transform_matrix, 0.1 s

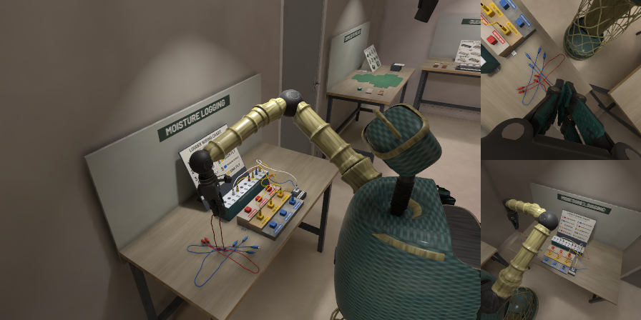R 654 -42 365, -20 -5 -98, -30 95 1, 2. Base. Camera 228 808 1166, 31 -80 -52, -94 -33 -5
matrix: -0.934 -0.297 -0.199 0.654 -0.293 0.955 -0.051 -0.042 0.205 0.011 -0.979 0.365; gripper: 0.002
base: 0.000 0.000 0.000

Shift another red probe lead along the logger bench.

matrix: -0.933 -0.298 -0.199 0.658 -0.293 0.954 -0.054 -0.057 0.206 0.008 -0.978 0.388; gripper: 0.000
